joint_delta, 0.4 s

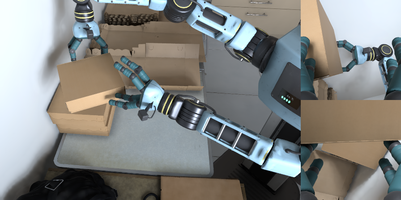R joints -45 127 21 33 141 -93 -14, 490 -601 296, 17 16 -97, 94 -32 11, 92, tips 19 -54 131, 19 54 131, -19 53 131, -19 -53 131. L joints 83 -21 -88 54 -47 -13 -62, 515 -376 357, 42 -90 14, -23 5 97, 112, tips 19 66 131, 19 -66 131, -19 -66 131, -19 66 131. Torso joints 571. Camera 775 64 842, -44 -51 -74, -76 65 1

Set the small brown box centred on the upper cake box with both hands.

R490506506493505503493499t502498500i500497501m500501500r500499500 L470488530489440503517500t500500500m500511504r500500500
